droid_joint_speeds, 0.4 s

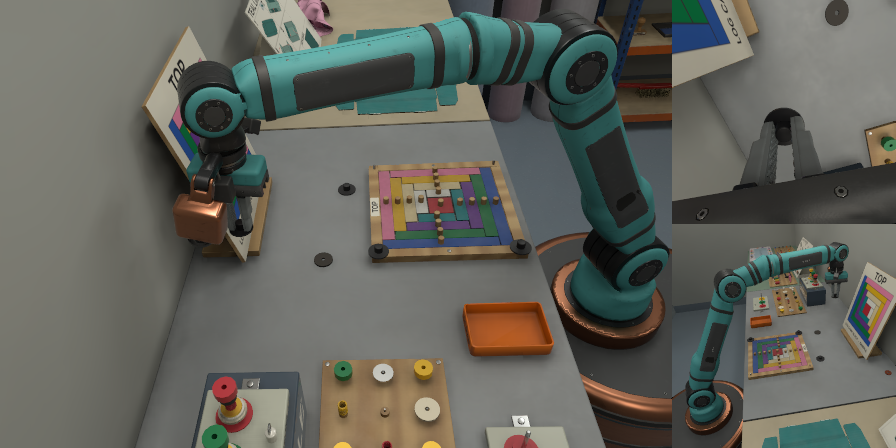R joints -17 23 67 0 89 -66, 854 248 182, 1 0 -100, -99 11 -1, 15. Camera 638 907 767, 7 -74 -67, -100 -3 -6

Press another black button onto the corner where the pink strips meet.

[0.19, -0.32, 0.53, 0.00, -0.21, 0.51, 1.00]
